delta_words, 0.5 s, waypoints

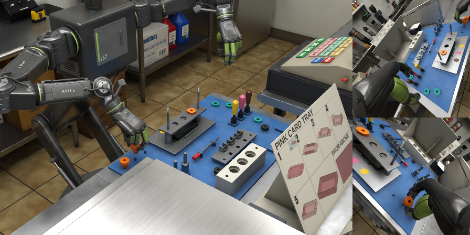R -129 838 1120, 0 100 0, 92 0 -39, 24, tips 15 24 124, 24 64 125, 7 63 125, -9 40 59, -21 40 53. L 186 688 1468, -1 100 0, -30 0 95, 55, tips 15 -12 125, 24 -82 125, 6 -82 125, -10 -40 66, -21 -39 60. Base. Camera 908, 0 55 84, 100 0 0

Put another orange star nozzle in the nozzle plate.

R right 30 up 73 away 82 cw 2 close 15t501511497i499495498m499494498r499502497l500502498 L right 1 open 1t500499500i500501500m500500500r500500500l501500499 B500500500
